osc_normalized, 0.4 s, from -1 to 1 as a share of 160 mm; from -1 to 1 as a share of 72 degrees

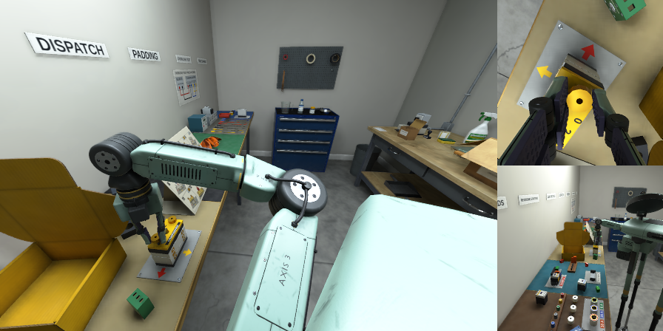R 605 -129 135, 1 0 -100, 41 91 0, 24. Base. Camera 215 -68 525, 57 -65 -50, -75 -66 0

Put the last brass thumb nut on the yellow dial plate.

[-0.004, 0.001, -0.063, 0.000, 0.000, 0.000, 0.66, 0.000, 0.000, 0.000]
